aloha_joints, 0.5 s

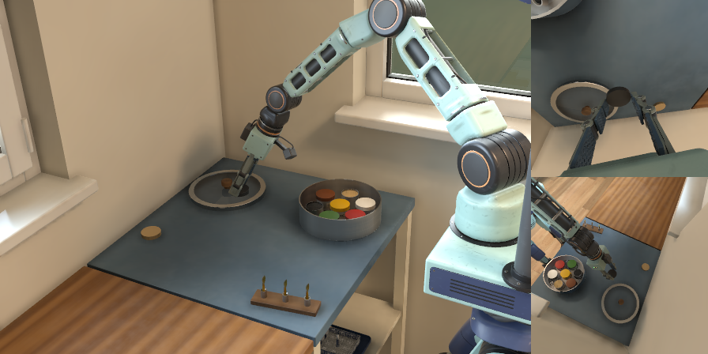R joints 28 47 22 92 -12 19 -19, 686 -85 107, 45 10 -89, -23 97 -1, 50. Torso joints 381. Base. Camera -254 1245 990, 48 -74 -47, -85 -52 -5
[0.482, 0.818, 0.390, 1.609, -0.203, 0.327, -0.323, 0.36, 0.381, 0.000, 0.000, 0.000]

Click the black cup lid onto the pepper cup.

[0.914, 0.712, 0.662, 1.916, -0.222, 0.301, -0.655, 0.29, 0.381, 0.000, 0.000, 0.000]
